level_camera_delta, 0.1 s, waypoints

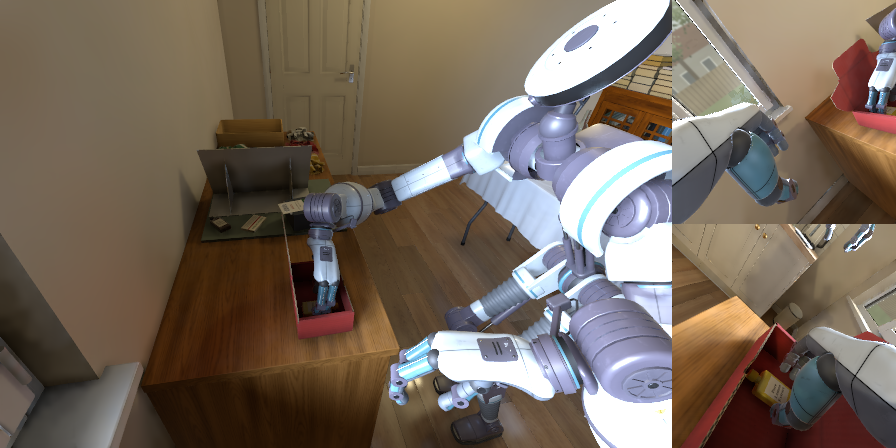R -23 673 623, -22 98 -4, 20 0 -98, 54, tips 21 22 153, 30 99 154, 7 95 154. L 152 472 255, -32 95 2, 94 32 -12, 52, tips 21 -22 153, 30 -94 154, 6 -94 154. Base. Camera 726, 2 56 83, 100 -4 0

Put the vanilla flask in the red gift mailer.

R522437509500500500502t501497500i500499500m499503500 L500501499500500500501t500500499i500500500 B500500500
